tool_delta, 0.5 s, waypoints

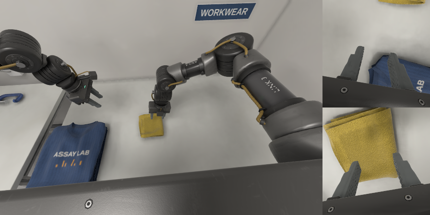R -24 600 352, -14 99 -2, 98 14 11, 55. L -298 441 347, 25 96 16, 10 14 -99, 41. Base. Head -5 55. Camera 1453, 0 82 57, 100 0 0

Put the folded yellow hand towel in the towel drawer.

R498519564500500500503 L499500500500500500499 B500500500 E501500
